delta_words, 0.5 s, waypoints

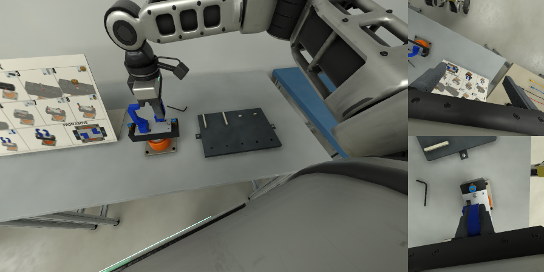R -132 291 296, 0 100 0, 13 0 -99, 14. L -472 -37 36, 0 100 0, -92 0 -39, 110. Base. Head -23 54. Camera 458, 0 81 58, 100 0 0

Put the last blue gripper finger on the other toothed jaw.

R down 19 close 14 E501499
